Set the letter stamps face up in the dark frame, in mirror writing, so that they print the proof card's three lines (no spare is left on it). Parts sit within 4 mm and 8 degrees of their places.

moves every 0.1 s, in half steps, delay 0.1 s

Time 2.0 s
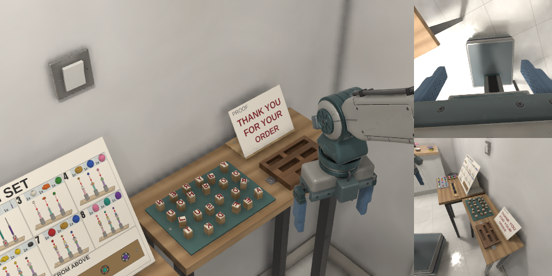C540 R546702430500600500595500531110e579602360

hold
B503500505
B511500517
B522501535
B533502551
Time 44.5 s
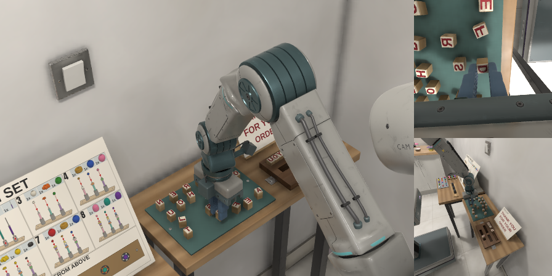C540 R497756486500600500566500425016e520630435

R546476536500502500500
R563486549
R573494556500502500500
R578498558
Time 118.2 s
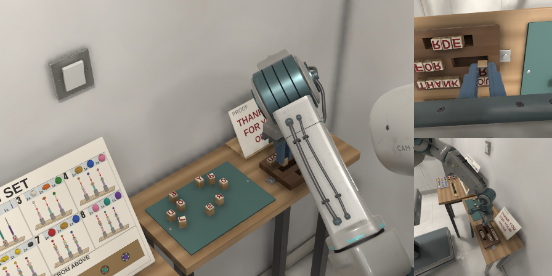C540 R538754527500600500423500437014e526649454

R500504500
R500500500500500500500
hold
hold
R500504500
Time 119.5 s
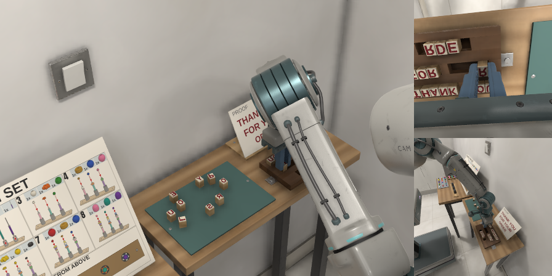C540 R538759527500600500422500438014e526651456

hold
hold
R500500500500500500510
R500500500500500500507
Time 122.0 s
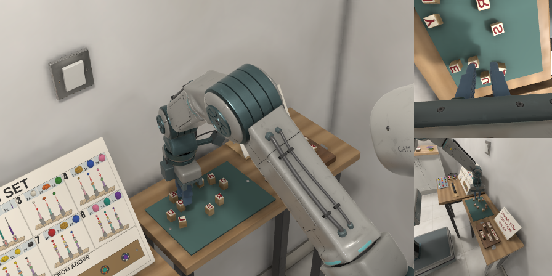C540 R476753493501600500548500412021e507639433

R475518486498472501500
R490508495499486503500
R497502499
R500500500500500500500
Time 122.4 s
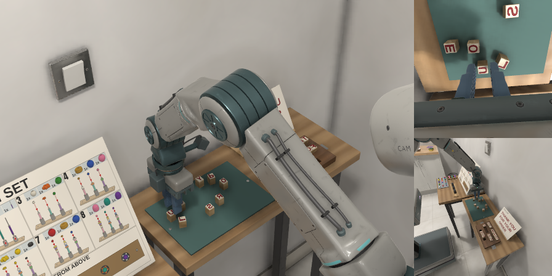C540 R471756491500600500563500422021e505641433

R500500500
hold
R503510501
R501518502
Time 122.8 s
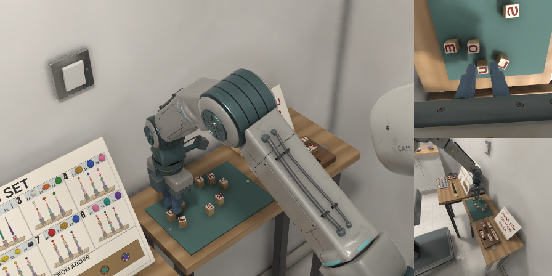C540 R471756491500600500563500422021e505641433

R500522500
R500518500
R502512499
R500506500
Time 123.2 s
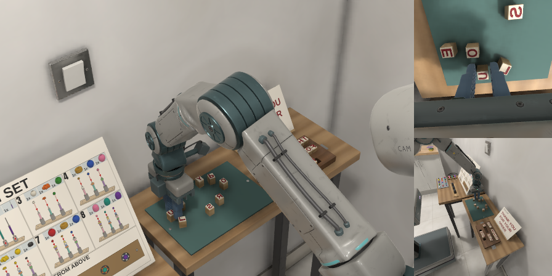C540 R471760491500600500563500422021e504644435

hold
hold
R500498500500500500479
hold
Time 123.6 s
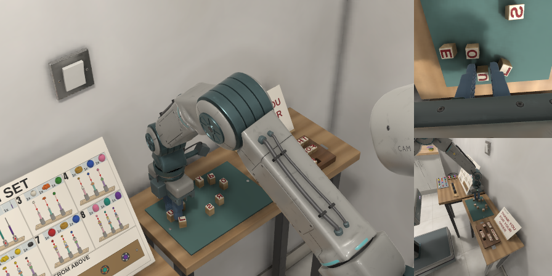C540 R471761491500600500563500422021e504644435

R500500500
hold
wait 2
R500476500
R503456501
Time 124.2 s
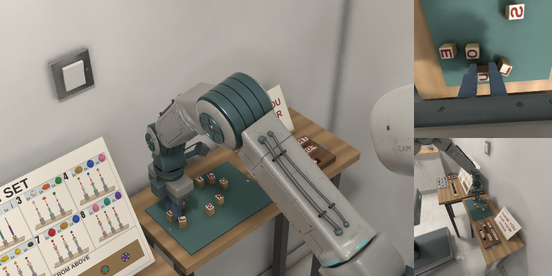C540 R471760491500600500563500422016e504644435

R513452506
R527464515
R550476530
R571484541
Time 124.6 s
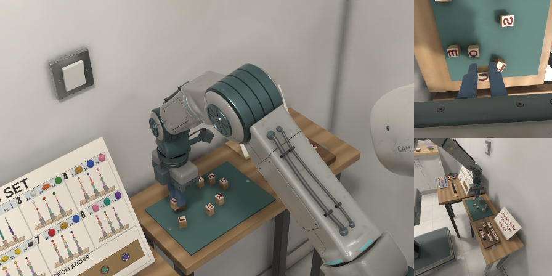C540 R475751493500600500563500422016e508639433

R584492547
R587498550
R588500552
R590500551e550500535
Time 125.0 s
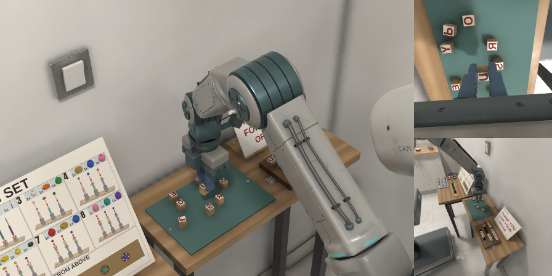C540 R493750503500600500563500422016e516637438

R590500551
R590500551
R587500550
R587500550
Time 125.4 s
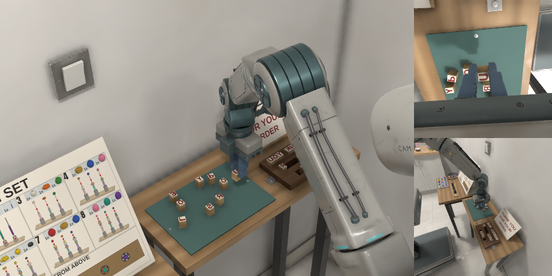C540 R512750514500600500563500422016e526638446

R590500551
R590500551
R585502549
R576506544
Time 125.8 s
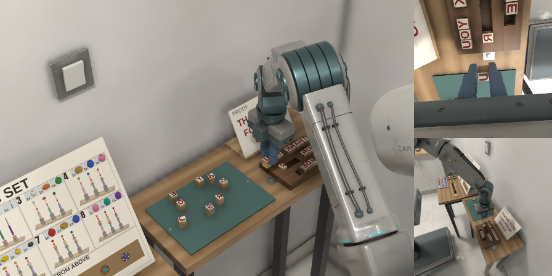C540 R531750524500600500563500422016e536641452

R560514533
R540522521
R519524512
R506524504
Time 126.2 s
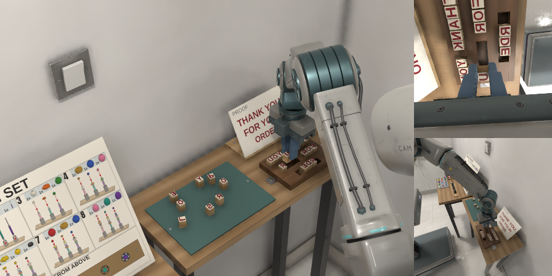C540 R543753530500600500563500422016e543645458

R500514500
hold
hold
hold
R497506499
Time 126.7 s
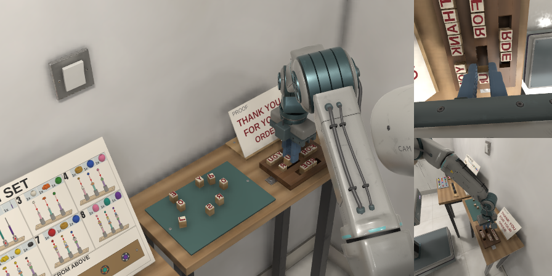C540 R543756531500600500563500422016e543647459

R497510499
R497512499
R497510499
R499510498
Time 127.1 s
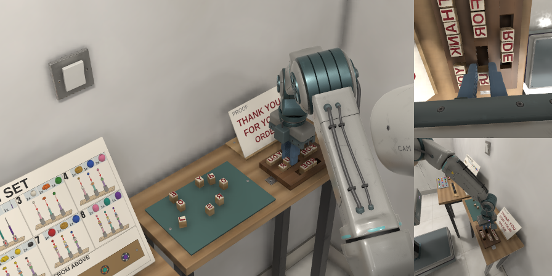C540 R543758530500600500563500422016e543648459

R499512498
R499512498
R499510498
hold
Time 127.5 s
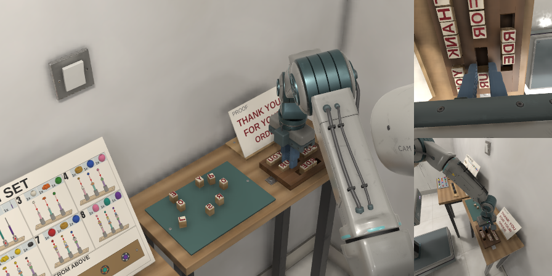C540 R543760530500600500563500422016e542649460

hold
R498500501500500500510
R498500501500500500508
hold
hold
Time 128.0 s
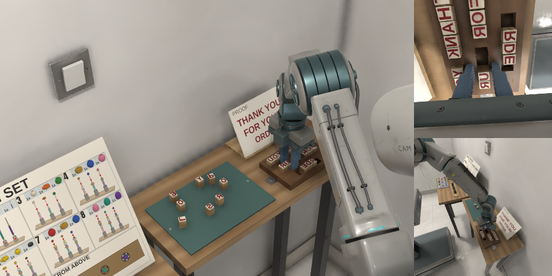C540 R542761530500600500563500422024e542650460

hold
hold
R499480498
R494462496
R478458491
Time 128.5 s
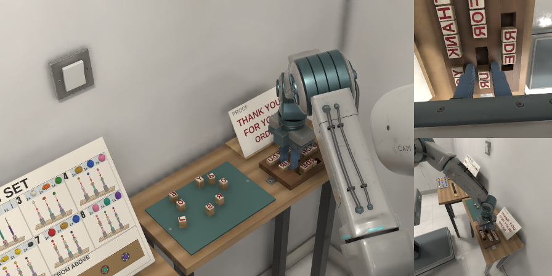C540 R542759530500600500563500422024e542649460

R458468486
R438478478
R425486471
R417494467
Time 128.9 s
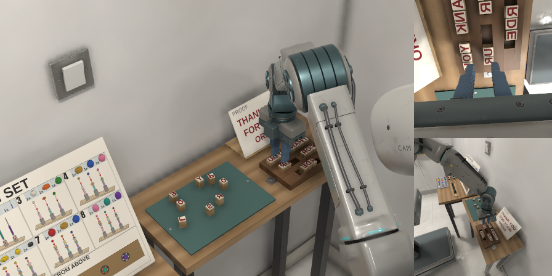C540 R534752527500600500563500422024e538644455

R413498469
R413500467
R417502467
R427510472
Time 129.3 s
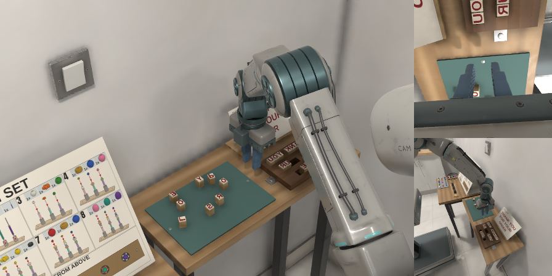C540 R516751521500600500563500422024e529642451

R443520479
R463522486
R478516491
R490508495
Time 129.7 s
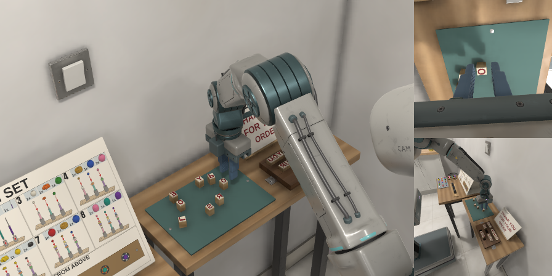C540 R503755516501600500563500422024e522644448

hold
hold
hold
R501510502
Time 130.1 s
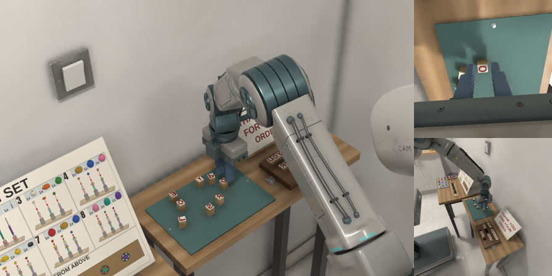C540 R502756516500600500563500422024e521645448

R501520502
R501524502
R500518500
R500510500
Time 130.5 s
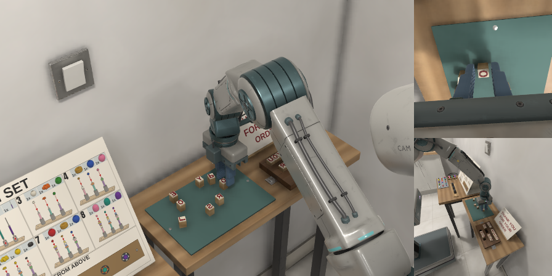C540 R502760516500600500563500422024e521647450

R500506500
hold
hold
R500500500501500502476
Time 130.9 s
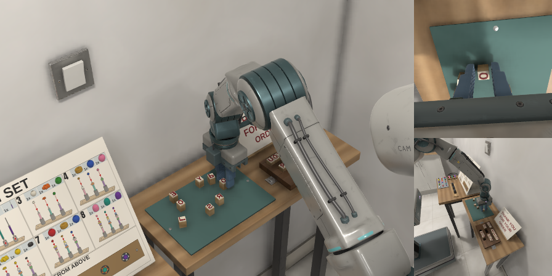C540 R502761516500600500563500422024e520647450

hold
R500500500500500500500
hold
hold
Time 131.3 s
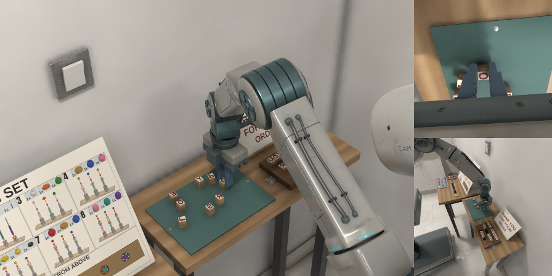C540 R502761516500600500563500422016e521647450

hold
R502476499
R502456499
R512450504
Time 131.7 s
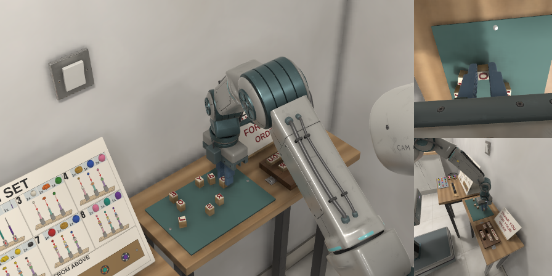C540 R502758516500600500563500422016e521646450

R528462511
R552476523
R571486529
R586494534
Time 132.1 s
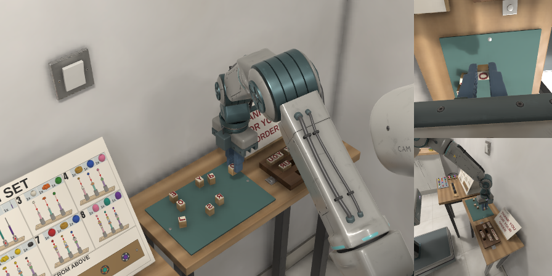C540 R510751519500600500563500422016e525642448

R591498536
R591500536
R588502535
R586502534
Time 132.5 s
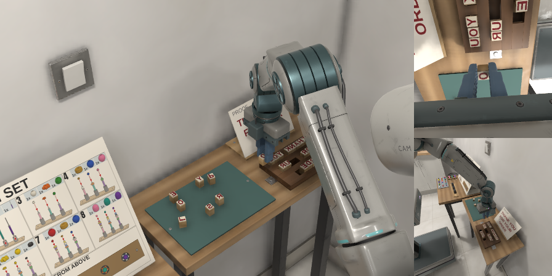C540 R529750526500600500563500422016e534643453

R580506532
R560512524
R540522515
R518526508
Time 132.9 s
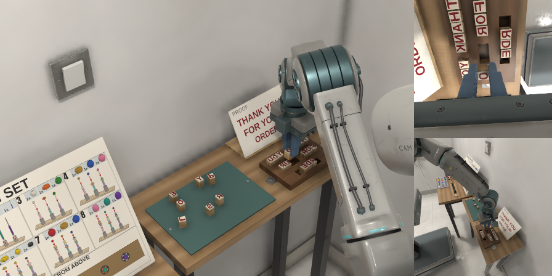C540 R544752532500600500563500422016e543646458

R506524504
R500516500
hold
hold
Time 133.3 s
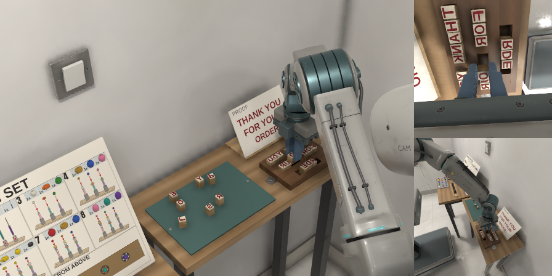C540 R545756533500600500563500422016e544649460

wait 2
R502502499
R502506499
R500510500
R500512500
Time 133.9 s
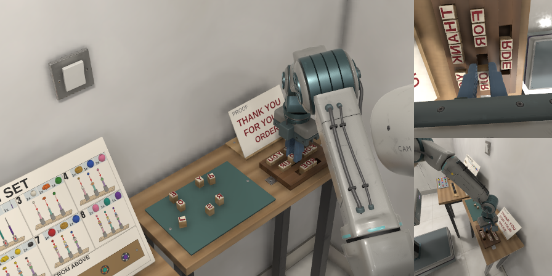C540 R545757532500600500563500422016e544649460

R499512498
R499512498
R499512498
R500510500
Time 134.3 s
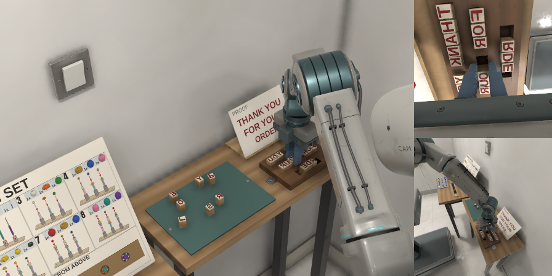C540 R545760532500600500563500422016e544650461

hold
hold
R500502500500500500511
R500500500
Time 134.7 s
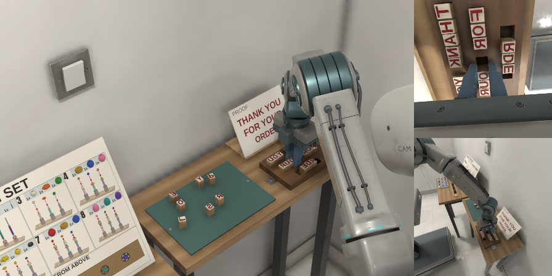C540 R545761532500600500563500422016e544651461

hold
hold
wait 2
R497480499e507488495
R491464499
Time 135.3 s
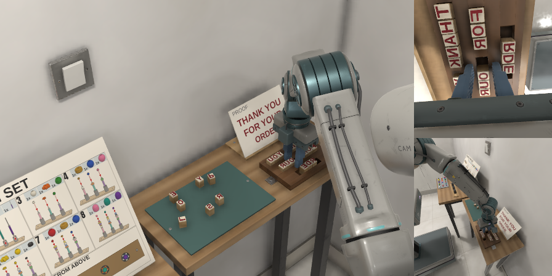C540 R545761532500600500563500422027e544651461

R474460493
R453468488
R428478480
R410486476
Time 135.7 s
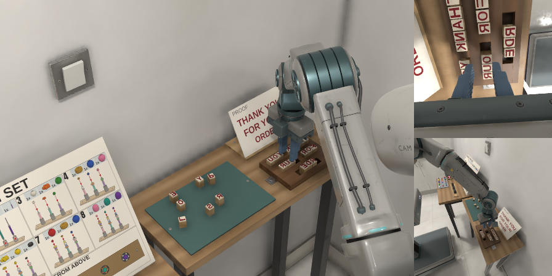C540 R540753531500600500563500422027e542646458

R400494474
R398498472
R398500472
R396500473
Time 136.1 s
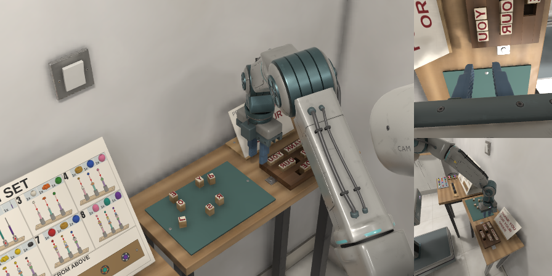C540 R520751526500600500563500422027e531645454

R398500472
R403502475
R417510478
R433520482
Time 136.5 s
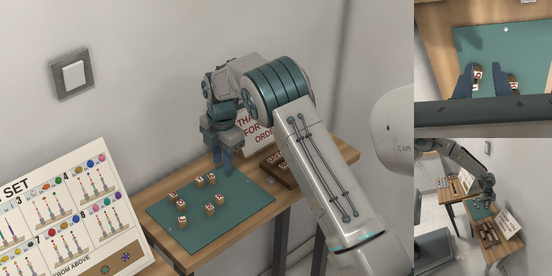C540 R498752521500600500563500422027e520647450

R455522487
R474516493
R489508498
R497504499
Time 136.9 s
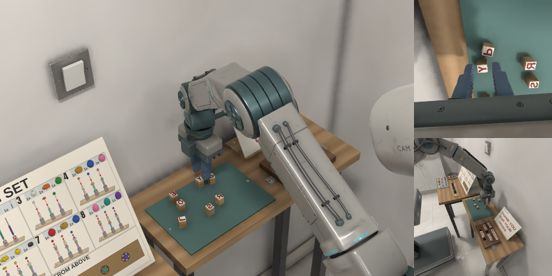C540 R487755518500600500563500422027e515651449

hold
hold
R500508500
R502518499
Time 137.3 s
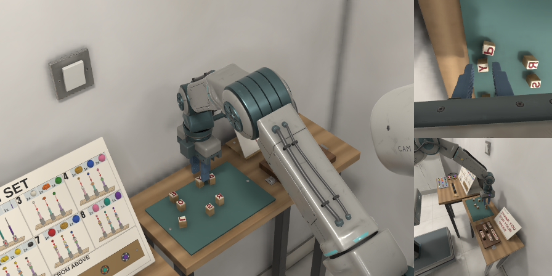C540 R487756518500600500563500422027e514651449

R502522499
R500518500500502500500
R500512500
R500506500
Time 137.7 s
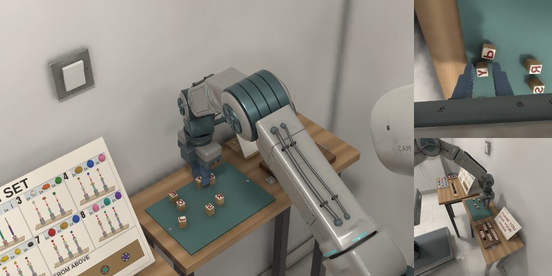C540 R487760518500600500562500422027e514653450

hold
R500500500500500500473
hold
hold
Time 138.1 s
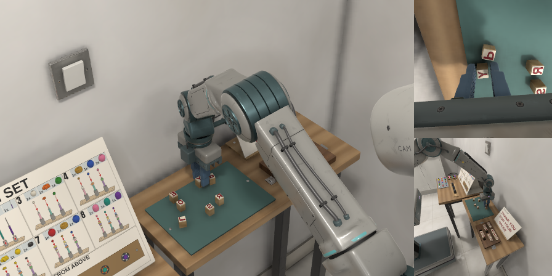C540 R487761518500600500562500422016e514653450

hold
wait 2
R500478500
R503456501
R515450505
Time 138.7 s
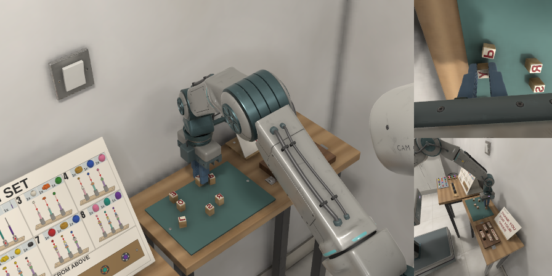C540 R487758518500600500562500422016e514653450

R533462509
R560476518
R582486525
R596494528
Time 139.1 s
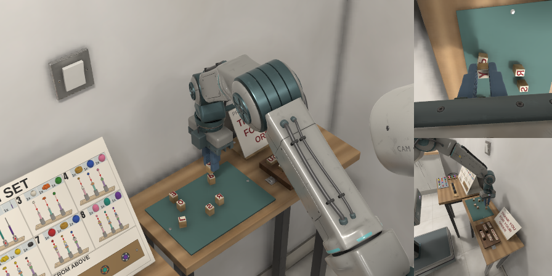C540 R496750520500600500562500422016e518647449

R601498530
R604498531499498498500
R604500531
R603500529
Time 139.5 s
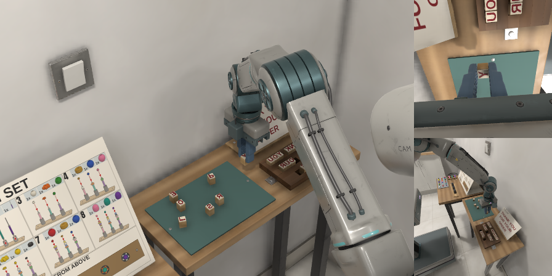C540 R518750526500600500563500422016e529645453

R603502529
R599502529
R591506525
R570512521
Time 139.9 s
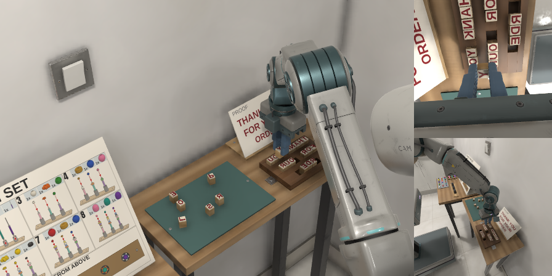C540 R539750532500600500563499422016e540646457

R546520515
R522526507
R507524502
R499514498
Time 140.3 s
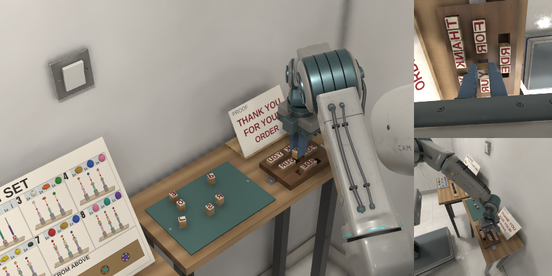C540 R548755535500600500563500422016e545649461

hold
R500500500
hold
R500500500
R499504498501500502500
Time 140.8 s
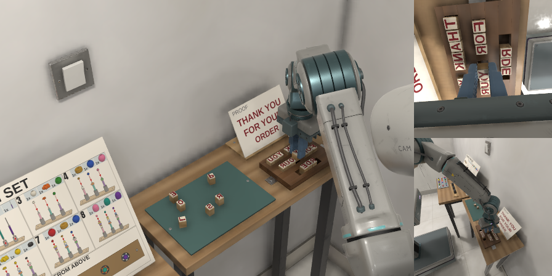C540 R548756534501600500563500422016e545650461

R497508499
R500510500
R500510500
R500510500
